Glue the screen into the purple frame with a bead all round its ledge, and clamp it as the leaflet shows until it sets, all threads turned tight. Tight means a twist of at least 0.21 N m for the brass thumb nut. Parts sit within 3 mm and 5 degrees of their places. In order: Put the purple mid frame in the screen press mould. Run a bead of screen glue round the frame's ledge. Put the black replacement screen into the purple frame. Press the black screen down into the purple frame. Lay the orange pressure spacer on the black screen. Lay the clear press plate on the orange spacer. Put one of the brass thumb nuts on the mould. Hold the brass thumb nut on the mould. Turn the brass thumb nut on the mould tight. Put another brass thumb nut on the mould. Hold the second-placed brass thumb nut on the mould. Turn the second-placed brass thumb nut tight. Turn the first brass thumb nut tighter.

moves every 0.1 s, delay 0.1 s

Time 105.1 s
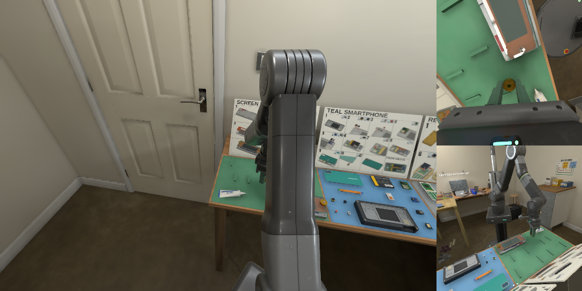C539 R549668394500600499462499407027e533535341

R508500487500463500500
R508499487501462500500
R508499486501462500500
R508499486500463500500
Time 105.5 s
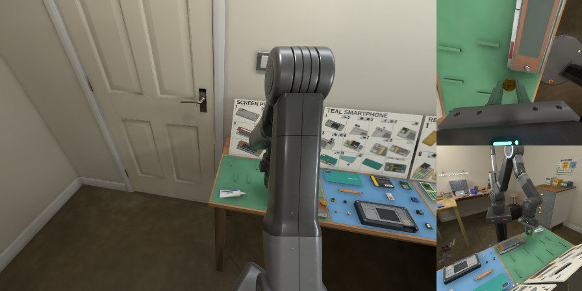C539 R552668389500600500519500402027e535533339

R508500486500463500500
R508500486500462500500
R508499486500462500500
R507499487500464500500
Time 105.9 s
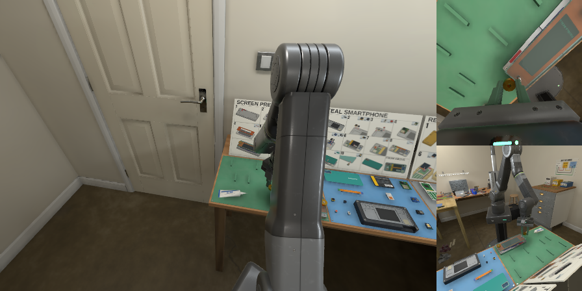C539 R556668383500600500569500428027e537532337

R507499487500467500500
R505499490500475500500
R503500494500485500500
R502500497500493500500
